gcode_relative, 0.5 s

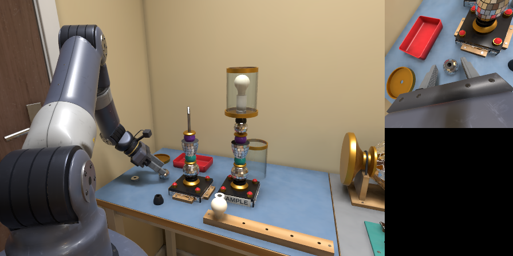R 557 159 46, 46 -54 -70, -76 -65 -1, 60. Base. Camera -122 -348 458, 84 45 -29, 46 -89 -4

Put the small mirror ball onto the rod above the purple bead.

G91 G1 X2.9 Y-5.3 Z-20.1
